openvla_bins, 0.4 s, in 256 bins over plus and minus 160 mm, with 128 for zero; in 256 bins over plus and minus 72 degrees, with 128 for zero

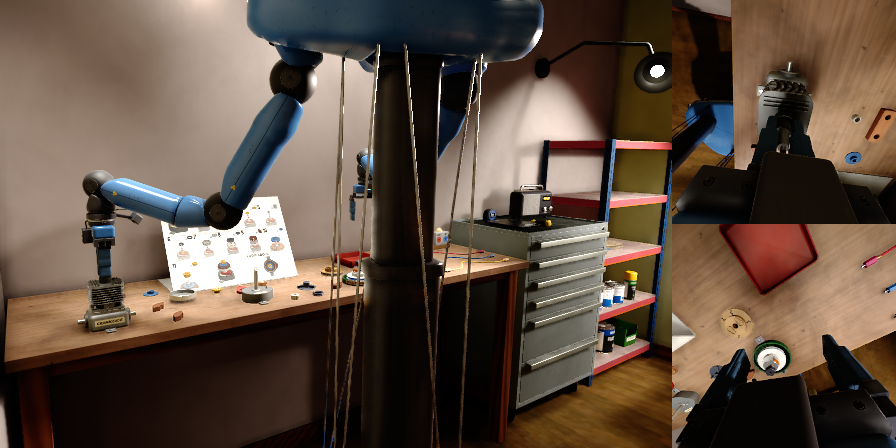R 114 -27 1825, -1 99 15, 97 -2 23, 94. L -600 122 1236, -1 99 15, -53 -13 84, 19. Base. Camera 464, 1 -99 -15

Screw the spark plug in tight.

128 128 128 128 128 128 255 128 128 128 128 142 130 0 128 128 128
